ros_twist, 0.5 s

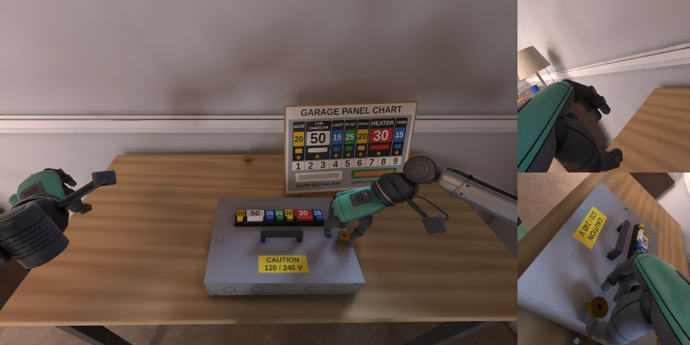R 411 -221 85, 1 0 -100, 9 100 0, 26, tips 15 18 124, 15 75 125, 6 44 74, -10 40 66, -22 39 59. L 467 359 196, 52 17 -84, -57 -66 -48, 48, tips 15 -15 124, 24 -78 125, 6 -78 125, -10 -40 66, -21 -39 60. Base. Camera 122 -5 553, 74 -5 -67, -6 -100 0

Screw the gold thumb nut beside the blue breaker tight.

right_twist: {linear: {x: -0.023, y: 0.049, z: -0.001}, angular: {x: 0.00, y: 0.00, z: 0.00}}
right_gripper: {position: 0.019}
right_thumb: {thumb_x: -0.001, thumb_y: 0.003, thumb_z: 0.001}
right_index: {index_x: 0.000, index_y: 0.000, index_z: 0.000}
right_middle: {middle_x: 0.000, middle_y: 0.000, middle_z: 0.000}
right_ring: {ring_x: 0.000, ring_y: 0.000, ring_z: 0.000}
right_little: {little_x: 0.000, little_y: 0.000, little_z: 0.000}
left_twist: {linear: {x: 0.000, y: 0.000, z: 0.000}, angular: {x: 0.00, y: 0.00, z: 0.00}}
left_gripper: {position: 0.048}
left_thumb: {thumb_x: 0.000, thumb_y: 0.000, thumb_z: 0.000}
left_index: {index_x: 0.000, index_y: 0.000, index_z: 0.000}
left_middle: {middle_x: 0.000, middle_y: 0.000, middle_z: 0.000}
left_ring: {ring_x: 0.000, ring_y: 0.000, ring_z: 0.000}
left_little: {little_x: 0.000, little_y: 0.000, little_z: 0.000}
cmd_vel: {linear: {x: 0.000, y: 0.000}, angular: {z: 0.000}}
